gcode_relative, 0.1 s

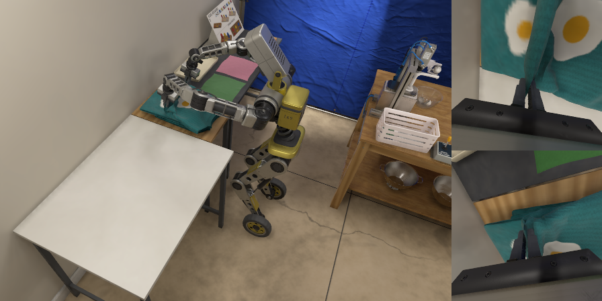R 630 -92 135, 26 7 -96, -96 2 -26, 6. L 634 150 135, 27 -8 -96, -96 2 -27, 7. Base. Camera -258 1431 1385, 25 -64 -73, -91 -40 4

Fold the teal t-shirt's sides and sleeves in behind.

T1 G91 G1 X-5.1 Y-1.2 Z11.5 A-0.3 B0.8 C0.0 S6.4
T2 G91 G1 X-4.8 Y0.1 Z11.0 A0.2 B0.5 C0.0 S6.6
